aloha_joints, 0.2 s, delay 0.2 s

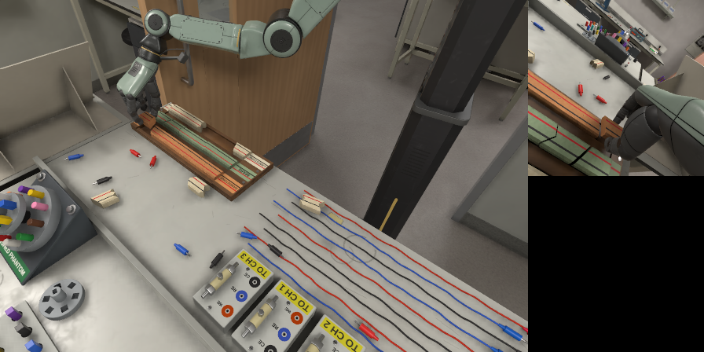R joints -19 31 64 32 -76 -62, 636 319 62, 0 0 -100, 21 98 0, 17, tips 20 31 148, 20 80 150, 8 54 75, -13 52 67. Torso joints 817. Base. Camera -49 853 637, 32 -62 -72, -87 -48 3
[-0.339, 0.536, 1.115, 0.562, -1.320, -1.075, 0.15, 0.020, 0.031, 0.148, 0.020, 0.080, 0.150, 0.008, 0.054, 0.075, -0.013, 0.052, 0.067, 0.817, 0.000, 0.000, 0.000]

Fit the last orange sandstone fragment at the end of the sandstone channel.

[-0.344, 0.542, 1.082, 0.562, -1.291, -1.078, 0.02, 0.021, 0.047, 0.144, 0.022, 0.064, 0.146, 0.008, 0.054, 0.075, -0.013, 0.052, 0.067, 0.817, 0.000, 0.000, 0.000]
